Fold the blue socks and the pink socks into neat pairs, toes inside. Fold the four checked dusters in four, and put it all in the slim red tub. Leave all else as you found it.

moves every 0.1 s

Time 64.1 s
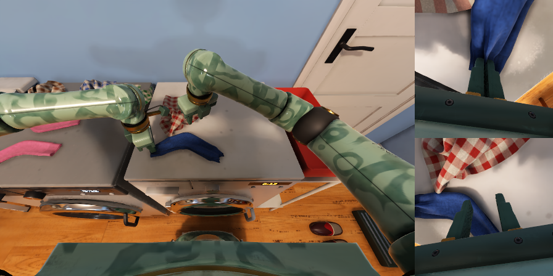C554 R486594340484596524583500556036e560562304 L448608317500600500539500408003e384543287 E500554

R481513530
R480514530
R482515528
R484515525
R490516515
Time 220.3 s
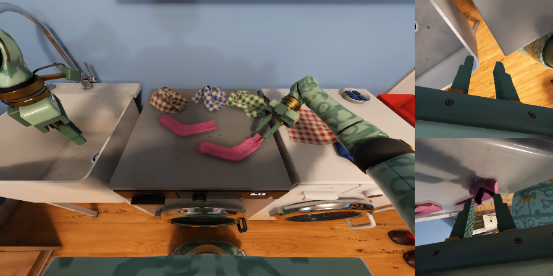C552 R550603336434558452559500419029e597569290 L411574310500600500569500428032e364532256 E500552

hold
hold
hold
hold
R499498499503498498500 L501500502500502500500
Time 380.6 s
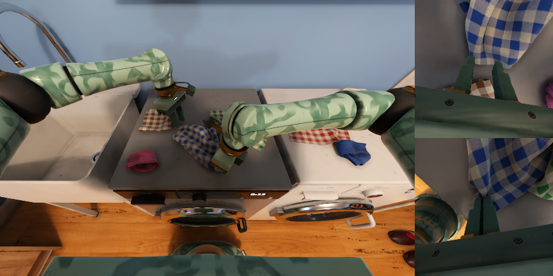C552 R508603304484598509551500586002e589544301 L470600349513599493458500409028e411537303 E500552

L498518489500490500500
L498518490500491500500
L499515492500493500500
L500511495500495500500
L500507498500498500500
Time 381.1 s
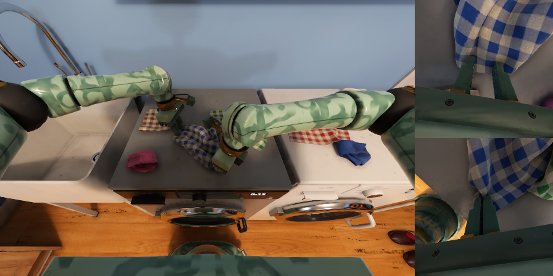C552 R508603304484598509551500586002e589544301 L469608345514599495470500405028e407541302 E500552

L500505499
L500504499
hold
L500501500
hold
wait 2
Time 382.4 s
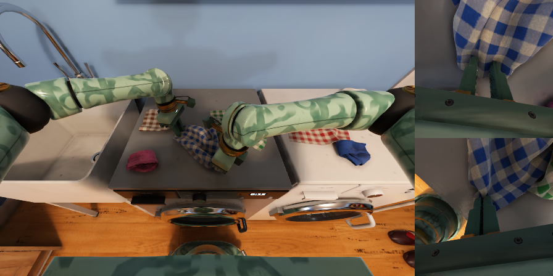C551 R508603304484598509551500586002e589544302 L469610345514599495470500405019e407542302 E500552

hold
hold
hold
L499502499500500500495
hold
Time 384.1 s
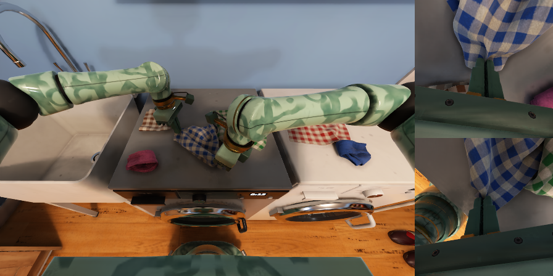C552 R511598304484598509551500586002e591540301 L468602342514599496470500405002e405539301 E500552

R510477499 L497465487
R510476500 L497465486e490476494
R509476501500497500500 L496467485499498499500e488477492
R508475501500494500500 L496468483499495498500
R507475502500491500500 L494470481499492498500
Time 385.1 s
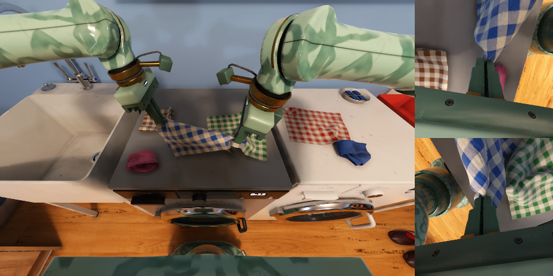C552 R519571307481598504525501597002e600526296 L463570323522598500494501400002e389519288 E500552

R505478504500490501500 L494476482499491498500
R504481504501492500500 L495479484499492498500
R503486503501494500500 L497484488499494499500
R502491501500495500500 L498490492500496499500
R501495500 L499495496
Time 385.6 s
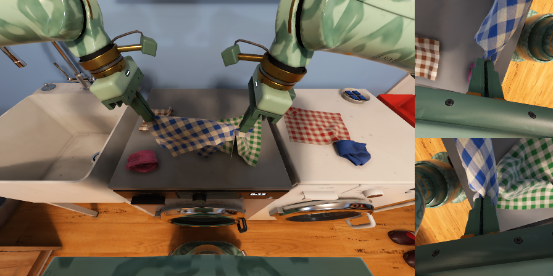C551 R520563309480598502513500599002e601523294 L461562317525597502506501400002e384514282 E500552

hold
hold
hold
hold
hold
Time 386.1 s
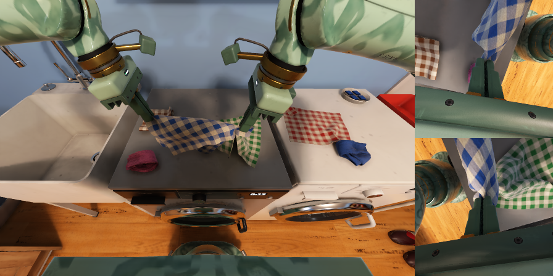C552 R520563309480598502513500599002e601523294 L461562317525597502506500400002e384514282 E500552

R501500499
R501501499
hold
hold
hold
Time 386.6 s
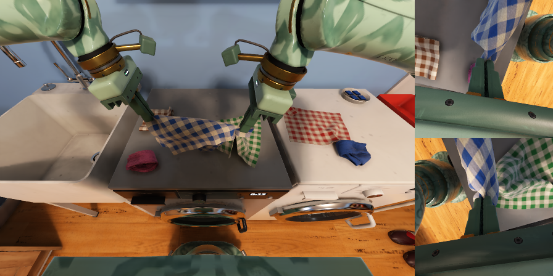C552 R521564309480598502513501599002e601523294 L461562317525597502506500400002e384514282 E500552

hold
hold
hold
hold
hold
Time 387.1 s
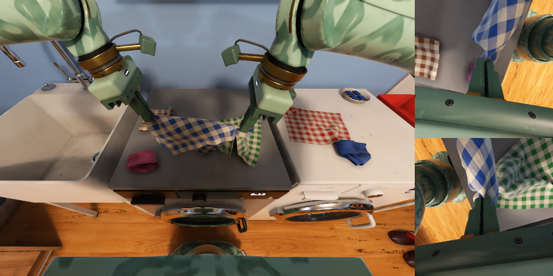C552 R521564309480598502513501599002e601523294 L461562317525597502506500400002e384514282 E500552

R500499499
hold
hold
hold
hold
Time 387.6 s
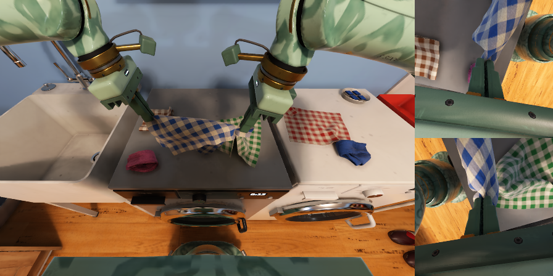C552 R521563309480598502513500599002e601523294 L461562317525597502506500400002e384514282 E500552

hold
hold
hold
hold
hold
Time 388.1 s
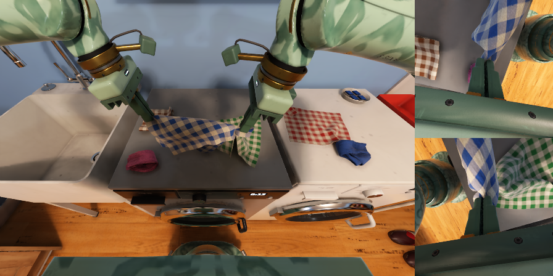C552 R521563309480598502513501599002e601523294 L461562317525597502506500400002e384514282 E500552

hold
hold
hold
hold
R501506500 L501507500
R502513500 L502515501
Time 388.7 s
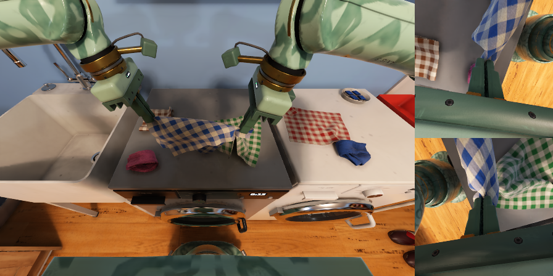C551 R521565309480598502513501599002e602524294 L461564317525597502506500400002e384514282 E500552

R503521500 L503524501
R504525499 L504529501
R505527499 L504532501
R505527501 L504532503500499500500
R504524507 L505528510
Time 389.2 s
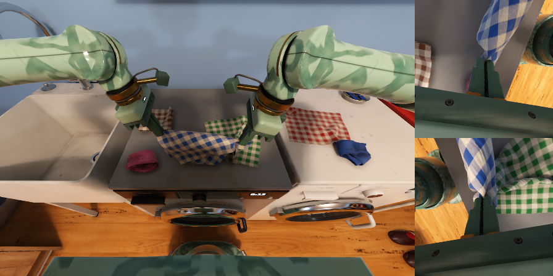C551 R523579309480598502513501599002e604533293 L463580319524597501506500400002e385522285 E500552

R504521513 L505524518e508510510
R504519517 L505521523
R504518518 L505520525
R503516517 L505520525
R503515517501500500500 L504520525
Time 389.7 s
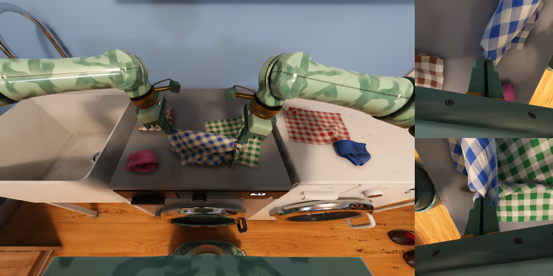C552 R525588317480598502513501599002e604541293 L466590330525597501506499400002e391529292 E500552

R502512516 L504520525
R502510515 L505520524
R502508513 L505518521
R502507510 L504515518
R501504507 L503510514
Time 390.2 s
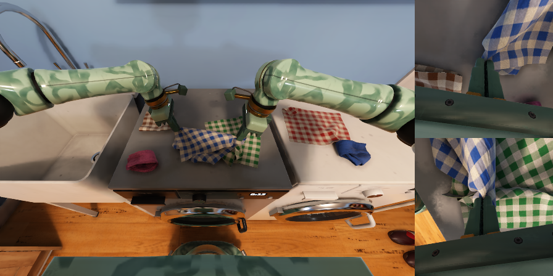C552 R526594325481598502513500599002e603545294 L468601343525597501506499400002e399536297 E500552

R501502505 L502507508
R501501502 L500503504
hold
hold
hold
hold
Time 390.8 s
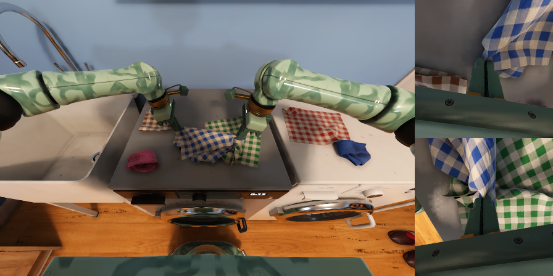C552 R526595326481598503513500599002e603545294 L469602344525597501506500400002e400537298 E500552

L500500499500500500510
L500501499500500500519
L500503500
L500502499500500500507
L501495493
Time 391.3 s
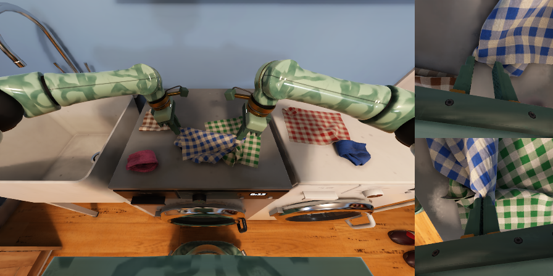C552 R526595326481598502513500599002e603545294 L469603344524597501506500400028e400538298 E500552

L502487487
L504480480500499500500
L505480474500498501500
L508491469499494502500
L510505466499490503497e500489499
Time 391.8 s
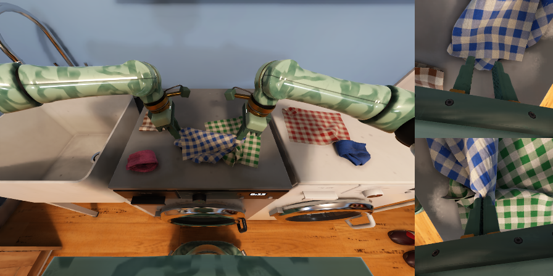C551 R526595326481598503513500599002e603545294 L472597331523597503513500401028e397532296 E500552

L510511469499490504500
L508509473499491504500
L506506480499493502500
L504504487499496501500
L502502493499498501500
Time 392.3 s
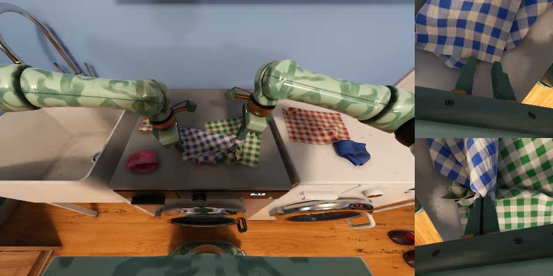C552 R526595326481598502513500599002e603545294 L475601321518598505525500403025e399529297 E500552

hold
L500500499
hold
L500501500
L502505499500502500500
L504510498500505500500
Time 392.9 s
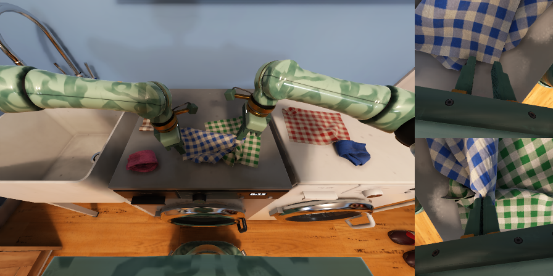C552 R526595326481598503513500599002e603545294 L476603320517598504524500403025e399530297 E500552

L505514498500507500500
L505515498501507500500
L503512498
L501507499
L500504499
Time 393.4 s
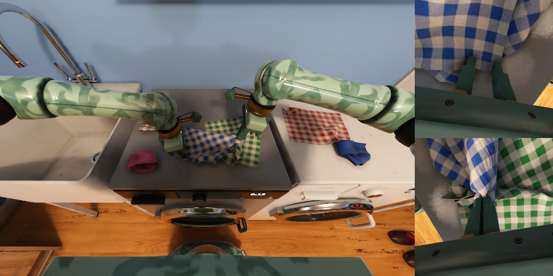C552 R526595326481598503513500599002e603545294 L477609320517598503517500401025e401535299 E500552

L500503499
L500503500500501500500
L500502500
hold
hold
L500501499500500500493
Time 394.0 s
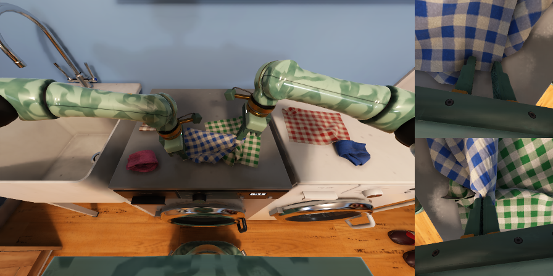C551 R526595326481598503513500599002e603545294 L477610320517598503516500401025e401535299 E500552

hold
hold
hold
L500501500499499500494
hold
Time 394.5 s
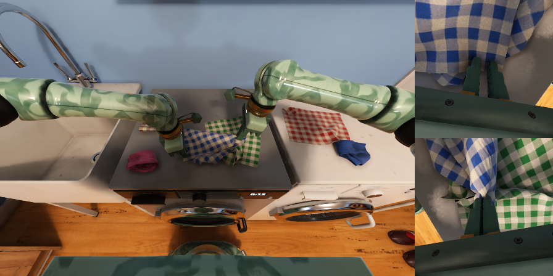C551 R526595326481598503513500599002e603545294 L477610320517598503516500401012e401535299 E500552

L500502499
hold
L500502499500500500496
hold
hold
hold
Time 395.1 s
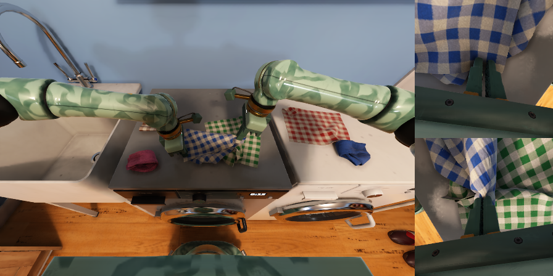C551 R526595326481598503513500599002e603545294 L477610320517598503516500401007e401535299 E500552

L500502499500500499495
hold
hold
L500502499499500500500
hold
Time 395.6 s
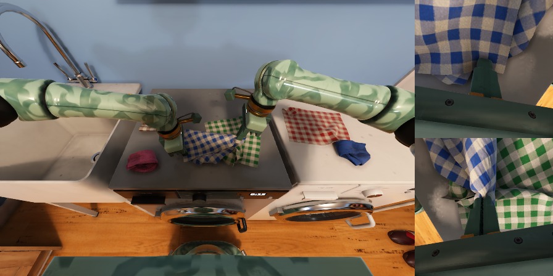C551 R526595326481598503513500599002e603545294 L477610320518598503516500401000e401535299 E500552

hold
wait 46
L500497499
L500492498500500501514
L500492498503500506500
L500496496505500511514
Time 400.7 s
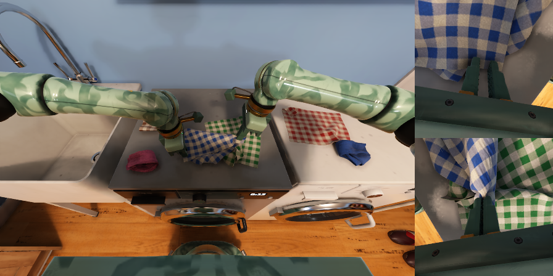C552 R526595326481598503513500599002e603545294 L477608319512599506516504401027e403533299 E500552

L501500496505500513500
L500501497505499512500
L500502498504499508500
L500504498
L500505499
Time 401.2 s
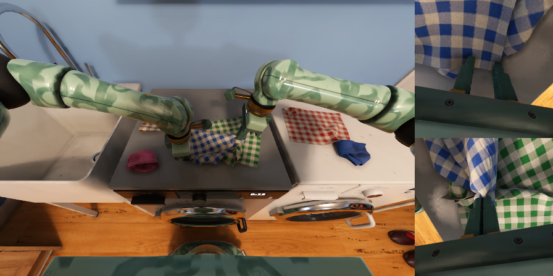C552 R526595326481598503513500599002e603545294 L477609318498599512516512402028e412528303 E500552

L500505498
L499502494
L499501489
L498501487
L498501486
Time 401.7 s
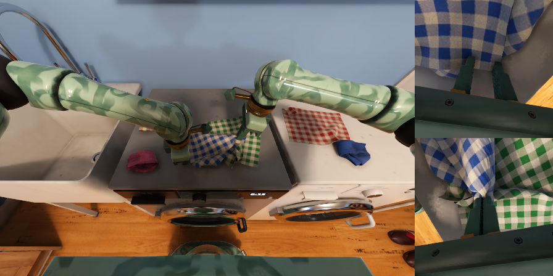C552 R526595326481598503513500599002e603545294 L477610314498599512516512402028e411528303 E500552

L498501485
L499501487
L499501491
hold
hold
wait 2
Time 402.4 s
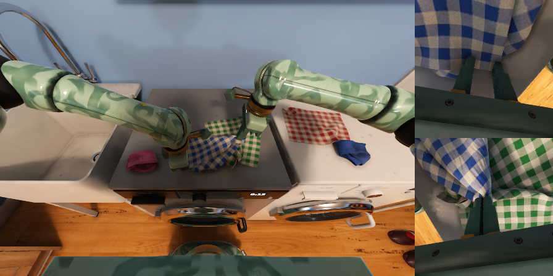C552 R526595326481598503513500599002e603545294 L477610310498599512516512402028e411528303 E500552

L500502499497500500500
L501502500495500499500
L502503500494500498500
L502503499494500499500
L501503499496500499500
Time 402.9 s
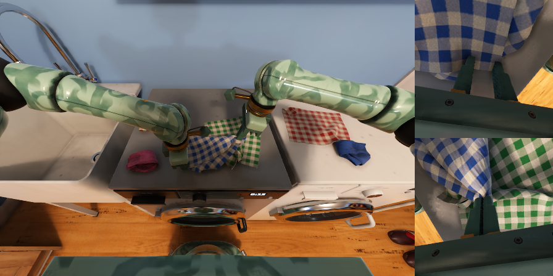C551 R526595326481598503513500599002e603545294 L477610310500600505516505401028e410529303 E500552

hold
hold
hold
L500502499499500500492
hold
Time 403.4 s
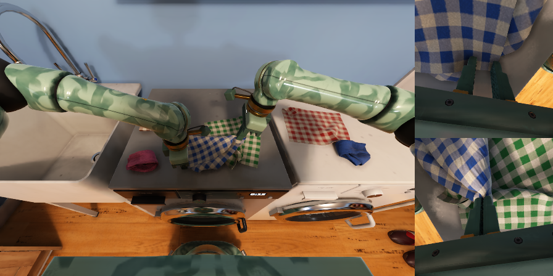C551 R526595326481598503513500599002e603545294 L477610310500600502516502401020e410529303 E500552

hold
L500503499
L500503499500500500492
hold
L500503499500500500495
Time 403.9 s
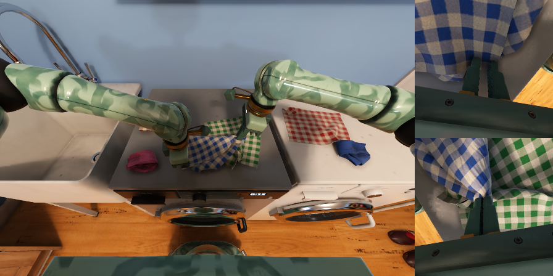C551 R526595326481598503513500599002e603545294 L477610310500600503516503401007e410529303 E500552

hold
L500504499499500500495
hold
hold
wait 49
L499498499
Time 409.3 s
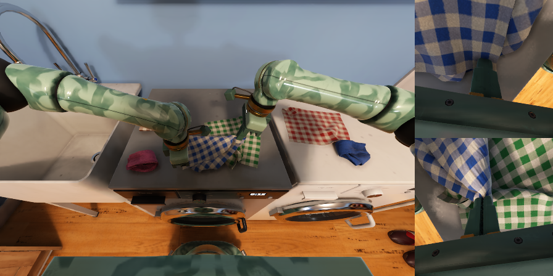C551 R526595326481598503513500599002e603545294 L477610310500600502516502401000e410530303 E500552

R499499500 L498492497
R495495497 L496493492499498500500
R491490494 L494498487498495500500
R491490494 L495503490498496500500
R492492496 L498505496
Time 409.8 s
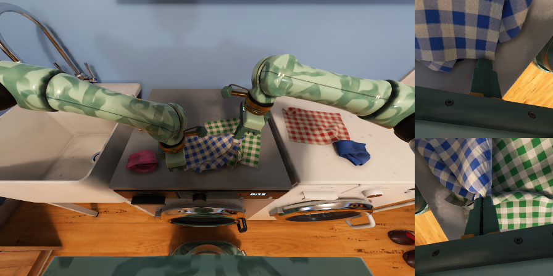C551 R523592325481598503513500599002e601543295 L475609306500600500521500402000e408528302 E500552

R494494497 L501506499
R494494497 L500505499
R493495495 L496503495
R493497494 L493502492
R493497494 L491502490
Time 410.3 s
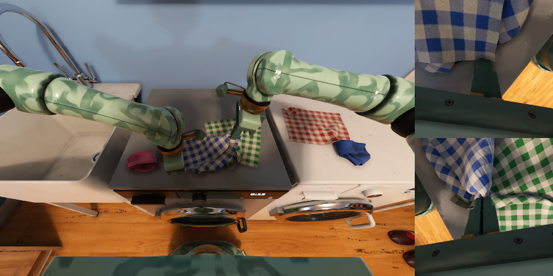C551 R520589322481598503513500599002e599541297 L474610304500600500521500402000e407529301 E500552

R492497494 L490502490
R492497494 L490502490
R493497494 L490502490
R493497493 L490502490
R493497494 L491501490
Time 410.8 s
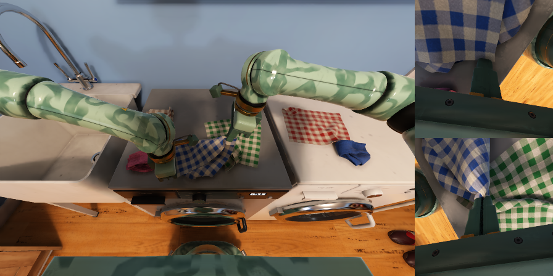C551 R516588319480598503513500599002e596540298 L469610300500600501521500402000e402529299 E500552

R495498496 L494501493
L497502497
hold
hold
R500499500
hold
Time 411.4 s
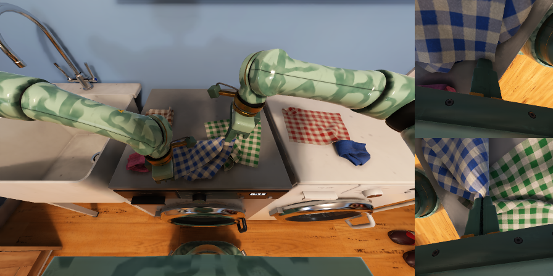C551 R515587319480598503513500599002e595540299 L468610299500600500521500402000e401529298 E500552

L500498500
L501493501
L504491503500499500521
L507494507500498500500
L510498510500497500540
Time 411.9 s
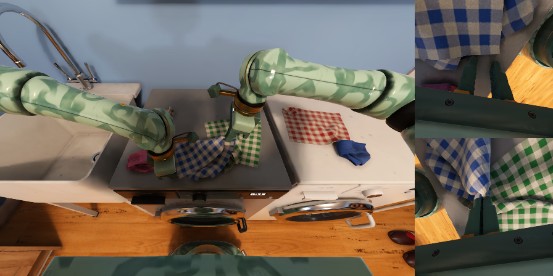C551 R515587319480598503513500599002e596539299 L470608301500600500523500403035e402527299 E500552

L510499511500497500521
L508501508500497500500
L504504504
L501507500
L500508499
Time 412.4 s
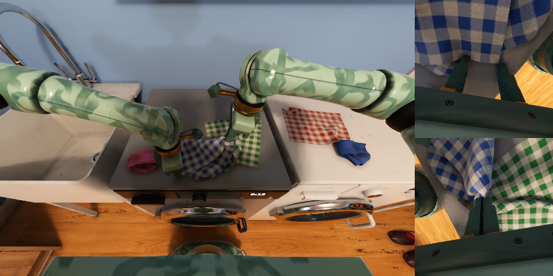C552 R515587319480598503513500599002e596539299 L473610304500600500526500403042e406528301 E500552

L500506499
hold
hold
hold
R500507500 L500496499
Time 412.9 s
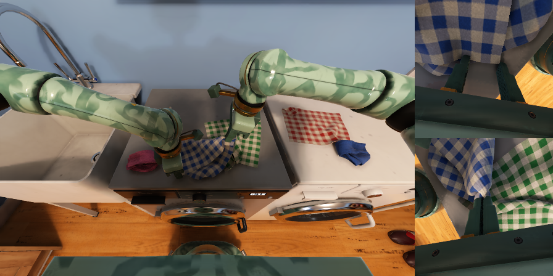C551 R515588319480598503513500599002e596540299 L473610304500600501526501403042e406528301 E500552

R500514500 L500489499
R504516501 L504489501
R507514502e507516495 L509494503499499500497
R509514502e507515495 L512499504500498500500
R508514503 L511500504500498500500
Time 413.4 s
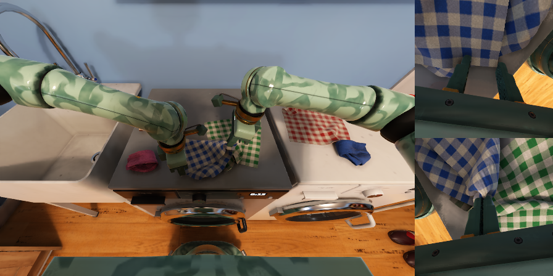C552 R518596319480598502513500599002e597546297 L476607305500600500528500404039e409526301 E500552

R505508502
R502502500 L501499501500499500500
hold
L500500499
hold
L500500499500500500497
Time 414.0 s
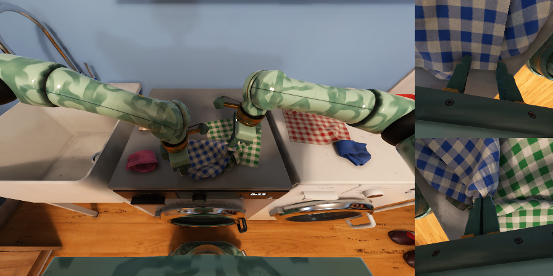C552 R519597320481598503513500599002e598547296 L477606305500600500529500404039e410525302 E500552

L499502500501496500500
L497505500501493500500
L498507500501495500500
L499507500
L500507500
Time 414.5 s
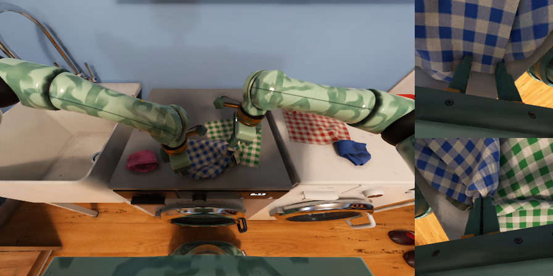C552 R519597320481598503513500599002e598547296 L477609306500600501535501406036e410527302 E500552

L500506499
L500505499
hold
hold
hold
L500505499501500501500
